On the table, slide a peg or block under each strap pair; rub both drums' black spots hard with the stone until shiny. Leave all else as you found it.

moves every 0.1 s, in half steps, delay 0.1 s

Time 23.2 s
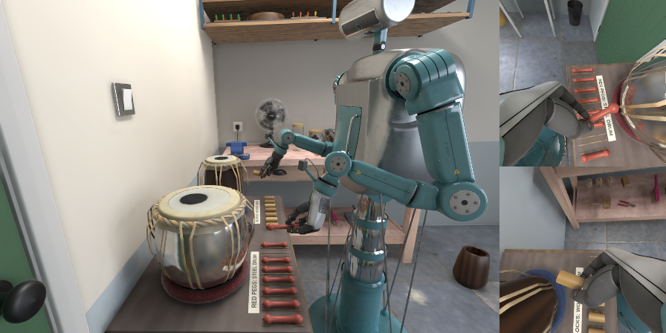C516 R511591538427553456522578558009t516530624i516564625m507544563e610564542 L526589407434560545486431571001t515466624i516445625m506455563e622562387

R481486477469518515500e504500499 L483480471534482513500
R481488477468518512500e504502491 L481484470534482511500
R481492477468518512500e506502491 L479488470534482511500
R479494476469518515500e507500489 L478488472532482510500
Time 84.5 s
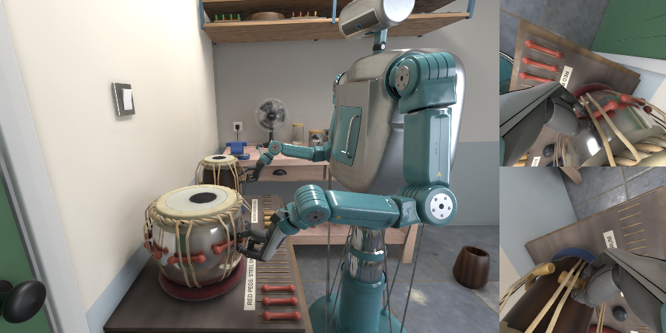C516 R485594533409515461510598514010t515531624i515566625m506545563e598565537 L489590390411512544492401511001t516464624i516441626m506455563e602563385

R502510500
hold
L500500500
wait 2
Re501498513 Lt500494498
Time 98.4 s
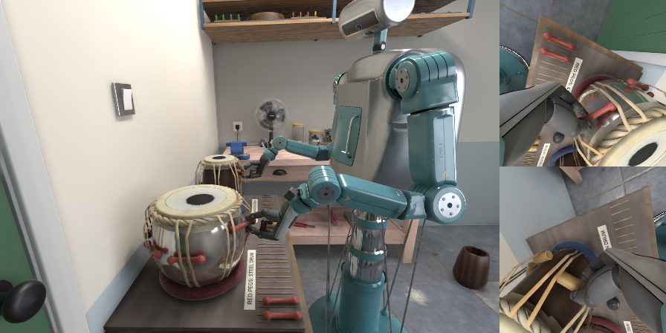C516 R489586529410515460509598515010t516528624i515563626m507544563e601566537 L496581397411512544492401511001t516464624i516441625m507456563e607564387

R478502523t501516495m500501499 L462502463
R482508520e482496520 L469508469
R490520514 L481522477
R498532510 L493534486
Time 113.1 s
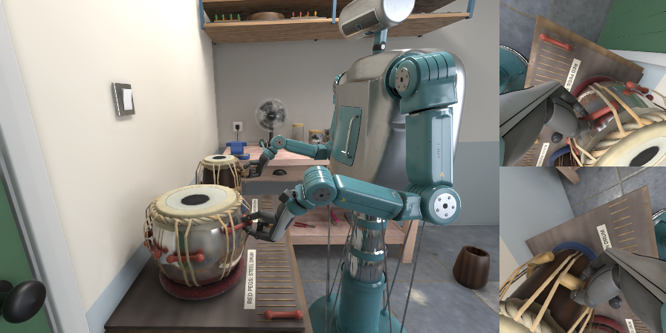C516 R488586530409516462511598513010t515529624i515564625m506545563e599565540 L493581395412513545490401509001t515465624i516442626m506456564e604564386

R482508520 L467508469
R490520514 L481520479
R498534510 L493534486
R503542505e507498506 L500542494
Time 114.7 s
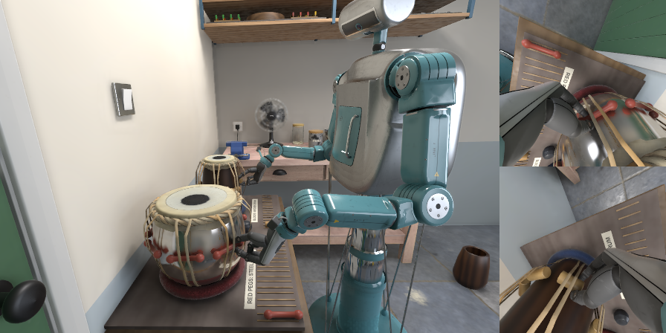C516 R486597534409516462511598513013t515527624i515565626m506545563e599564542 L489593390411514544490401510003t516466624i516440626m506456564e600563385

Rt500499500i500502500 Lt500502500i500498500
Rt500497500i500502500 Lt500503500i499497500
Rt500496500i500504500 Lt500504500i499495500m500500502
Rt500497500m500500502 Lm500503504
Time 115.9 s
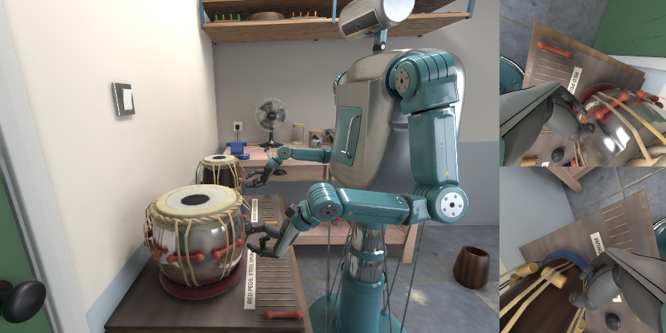C516 R497598524407517468508596527019t515524624i515571626m507543573e611566530 L501590400411514544496403523010t516471624i515435626m507457573e615564390

R502498410521508507500e509498432 L523482603476504514500e537504572
R480500431511504505500e483502471 L505490594485502509500e511506577
R467500461e463504499 L484496570e487506559
R461502484e457504514 L466498535498500501500e468508529
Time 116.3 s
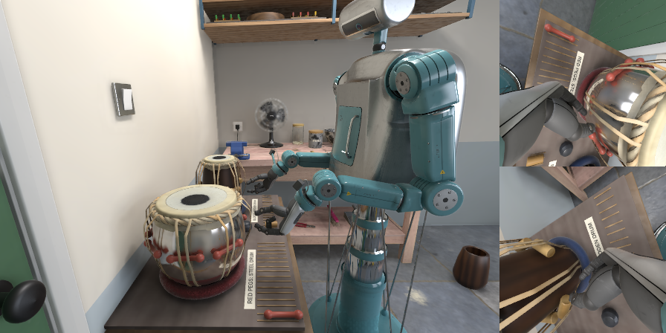C516 R495598510405516473506593536019t515524624i515571626m507544574e611566521 L504588418411513544503406534010t516471624i515435626m507456574e619565401

R467500506 L468500498
R485500525500496500500 L483500471
R498500539500494500500 L495500455
R503500544500492500500 L499500446
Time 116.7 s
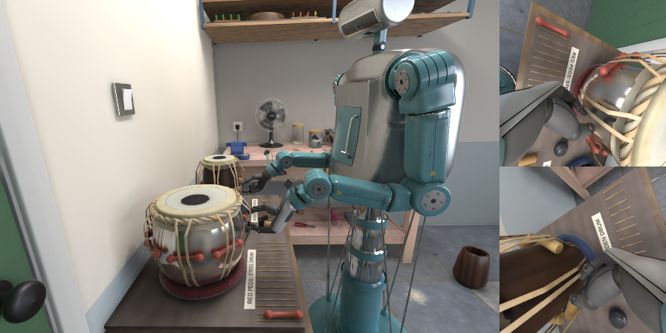C516 R490598513406516470505593536018t515524624i514570625m507544574e605566527 L499588416411513544503406534010t516471624i515436626m507456574e614566402

R499500551500494500500 L496500435i500499500
R493498558502494500500i501501500 L490500433
R491498560504494501500 L485500438i500498500e488494449
R488498557504494501500i501502500 L481500437i500496500
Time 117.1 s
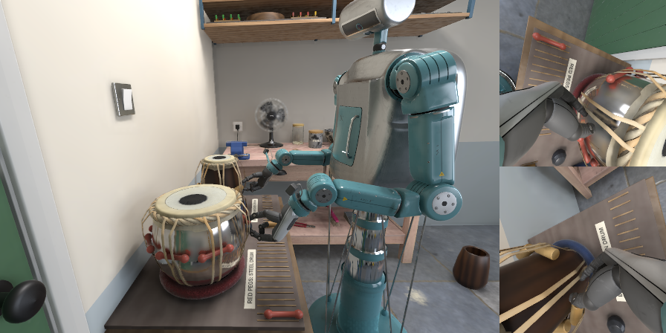C516 R491598521408516465504594535018t515524624i514569625m507544574e605566537 L498588405411513544503406534009t516471624i515438625m507456575e613565393

R482498555504494501500e488492538 L477500436
R479498550502494500500e486494523 L472500441i500495501e476496473
R479498548504496501500i501503500e484498513 L473500446i500494501
R479498542e484498506 L474500456
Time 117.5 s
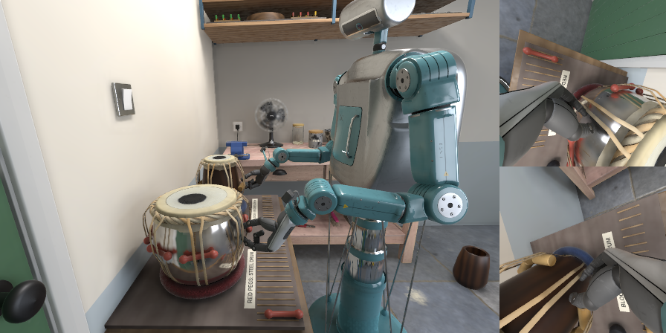C516 R488598529409517461502594535018t515524624i515569625m507544574e603565542 L493588394411513544503406534009t516471624i515438624m507456575e609564387

R482498529i502504501e489498503 L479500468i500493501
R487498519501500502500e493500502 Li499492502
R492498515
Ri502504501 L495502495
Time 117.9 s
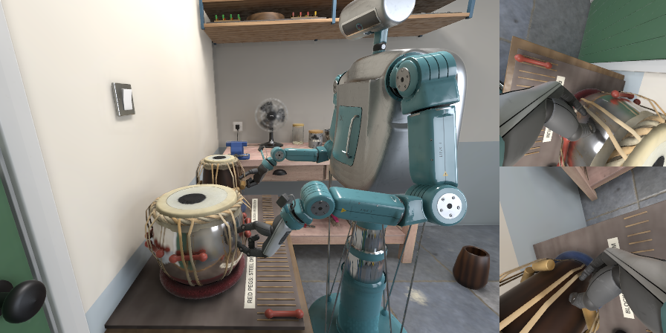C516 R486598532410517461502594535019t515524624i515570625m507544574e601565542 L491587391411513544503406534011t516471624i515434625m507456575e606563384

hold
Li500496501
hold
R500500502502500500500i500502500
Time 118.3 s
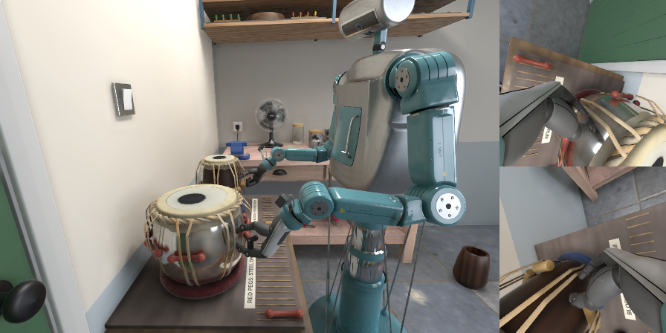C516 R486598533409516461501593536019t515524624i517572626m507544574e601565542 L490587390411513544503406535011t516471624i515434626m507456575e606563384

R500500502 Li500497500
Ri499501500
Li500499500
Ri499500500
R506500500 L507500498i500501500
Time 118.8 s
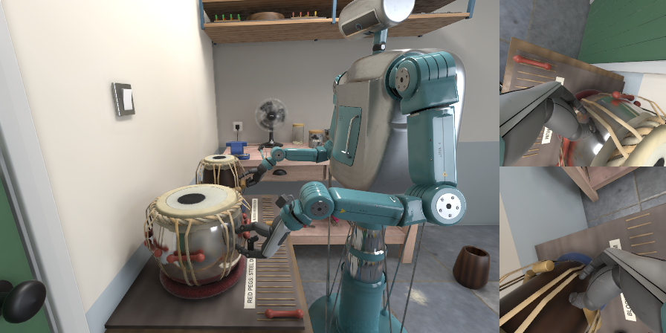C516 R486598533409516461501593536020t515524624i516572626m507544574e601565542 L491588390411513544503406535012t516471624i515432626m507456575e606563384

R528500497i499499500 L530500495499502498500
R548500490505498497500 L550500492493504496500i500502500
R557500469513492491500i500498500 L547498485482508491500i500502499
R552498449520486485500 L534498480473510485500
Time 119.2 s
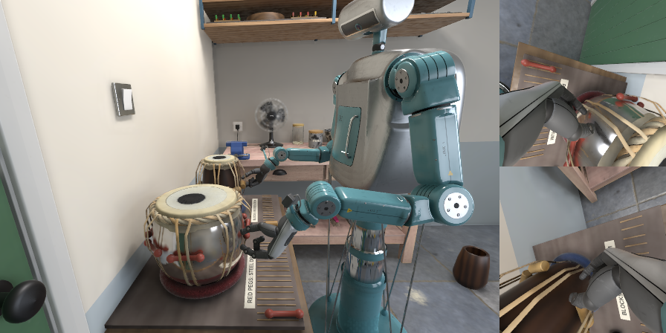C516 R493598532410519460502592539019t515524624i515572626m507544574e608565541 L498588389412517545502408538011t516471624i515433626m507456575e613562382

R544500439525484482500e516500486 L524502477470512482500i500501500
R541502438528482480500 L524506479468514481500
R539504438528482480500 L523508481468514481500
R537506435528482480500 L523508481468514481500
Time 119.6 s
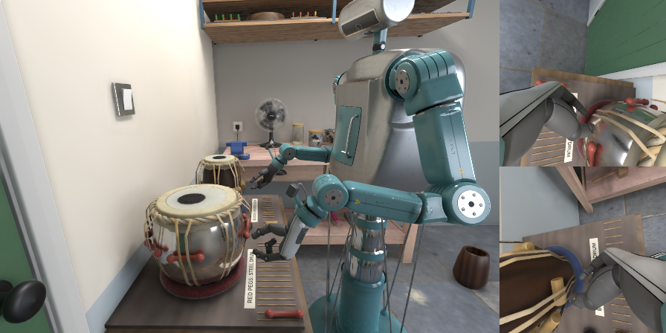C516 R503599519419538456509583555019t515524624i515570626m507544574e610565537 L503589384420538546495419558011t516471624i515435626m507456575e613560376

R533508434528482480500 L522512479468514481500
R533510436528482480500 L522516479466512481500
R533512436528482480500e482504473 L523520481468512481500e494488474
R531514436528482480500e478504472 L523522481468514481500
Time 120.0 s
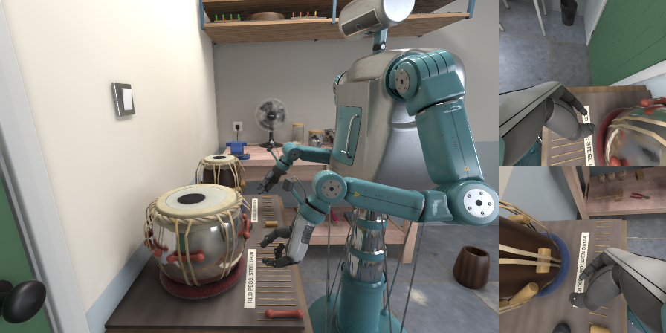C516 R509601507430556456511570570019t515524624i515570626m507544574e609566531 L508592381429556543492433574011t516471624i515435626m507456575e612558372

R527518435526482480500e476502465 L523526481468514481500
R525520434526482480500e473500460 L521528481468514481500
R525522436528482480500e472498458 L523532483468514481500
R525524436528484480500e461498467 L523536483468512481500
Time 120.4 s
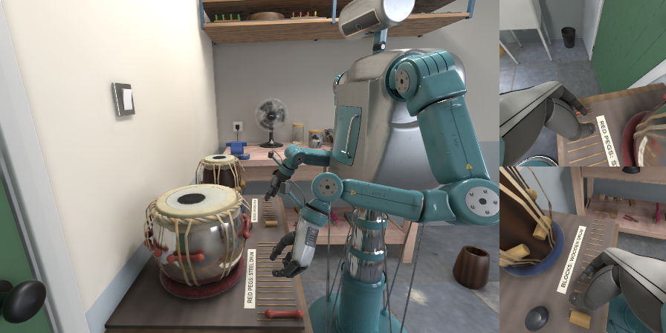C516 R517606492446575461510551585019t515524624i515570626m507544574e602566522 L514599376444576532493457590011t516471624i515435626m507456575e610555367

R523526436525484482500e445496480 L523538483467512483500
R519528441525484482500e438494484 L523540483468514481500
R514524452520486485500e444490484 L522542485468514481500
R511518464516490487500e456490485 L520542485469512484500
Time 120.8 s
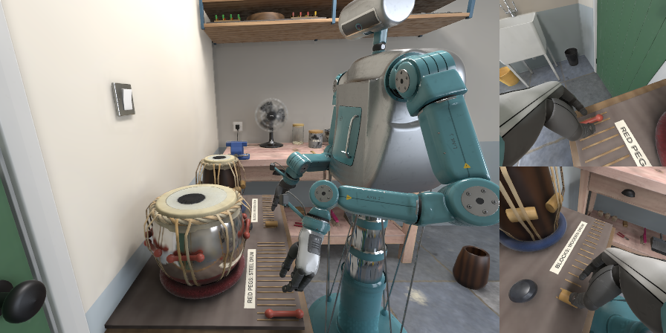C516 R521611481459586470505535594019t515524624i515570626m507544574e594565519 L519606372455587519497477597011t516471624i515435626m507456575e609555366

R505510481 L518538488474510487500
L513528491482506489500
L507516496491504494500
hold
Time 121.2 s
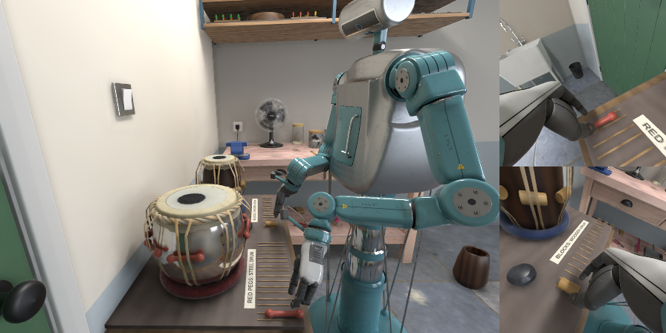C516 R523614476465590475503528596019t515524624i515570626m507544574e588564516 L523614369465594505502495600011t516471624i515435626m507456575e608556367

hold
hold
hold
R500516500e490500506 L500514500
R500532500e483498510 L500530502500498500500
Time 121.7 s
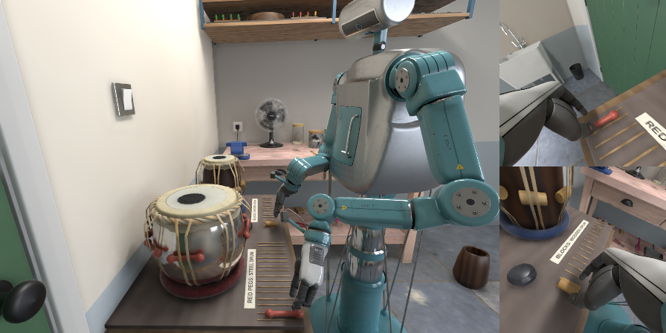C516 R523614476465590475503528596019t515524624i515570626m507544574e588564517 L523615369466594505503496600011t516471624i515435626m507456575e608556367

R500540500e485498509 L500538502
R500540500e488498505 L500538502
R502534500e491498502 L500530500
R500522500 L500522500
